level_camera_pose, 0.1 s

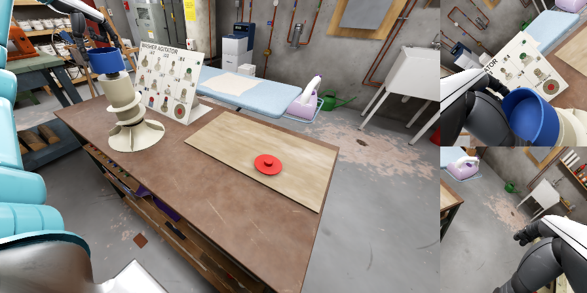R 465 7 -44, 0 100 0, 54 0 84, 96, tips 15 -12 123, 21 106 124, 4 106 125. L -346 121 550, 0 100 0, -55 0 -84, 59, tips 15 4 124, 15 -96 125, 7 -44 63. Base. Head 33 42. Camera 428, 0 67 74, 100 0 0
R616502239500600500554500584096t500500500i500500500m500500500 L414530388500600500445500416059t500500500i500500500m500500500 B500500500 E500500

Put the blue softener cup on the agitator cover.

L414531388500600500445500416044t499485502i501516501m500499500 E499500
